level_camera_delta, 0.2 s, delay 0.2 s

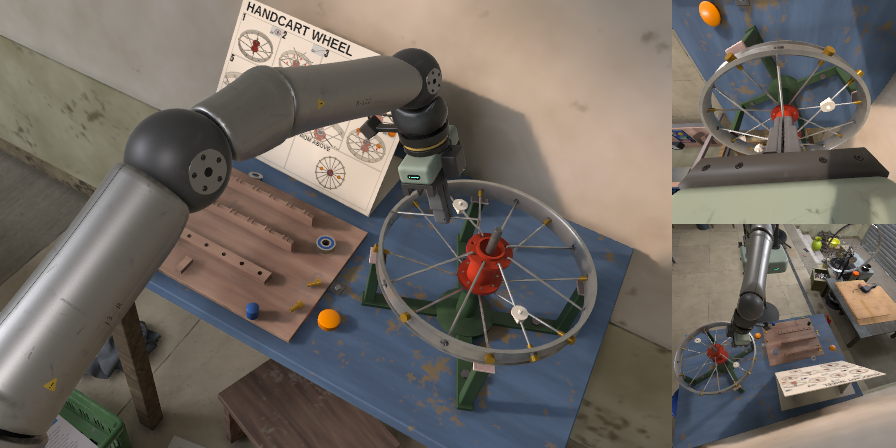R 221 720 667, 35 91 -20, 46 2 89, 1. Camera 916, 6 75 66, 100 -9 0

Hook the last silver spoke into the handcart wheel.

R509519495501503498499
